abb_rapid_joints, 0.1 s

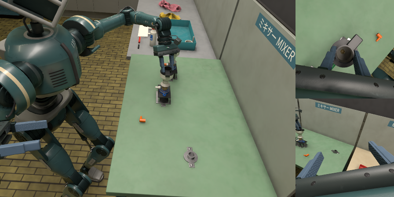R joints 1 36 67 139 -70 85 -36, 304 -334 357, 79 61 -7, 58 -70 42, 110. L joints 88 78 -76 112 -82 77 -7, 448 318 193, 30 -27 -91, -67 -74 1, 41. Torso joints 387. Base. Camera 648 -553 775, -24 71 -66, 93 36 5
T_ROB_R: MoveAbsJ [1.2,36.1,66.8,138.5,-70.3,84.8,-36.0], vmax, fine, tool0;
T_ROB_R: g_MoveTo 110.0;
T_ROB_L: MoveAbsJ [88.2,77.7,-76.5,112.2,-82.5,77.4,-7.2], vmax, fine, tool0;
T_ROB_L: g_MoveTo 40.6;
Set_torso [387.0];
Set_base [0.0,0.0,0.0];

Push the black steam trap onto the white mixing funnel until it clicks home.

T_ROB_R: MoveAbsJ [1.3,36.3,66.8,138.5,-70.3,84.7,-35.8], vmax, fine, tool0;
T_ROB_L: MoveAbsJ [88.3,77.6,-76.2,112.5,-82.5,77.7,-6.8], vmax, fine, tool0;
T_ROB_L: g_MoveTo 34.6;
Set_base [0.1,0.0,0.0];
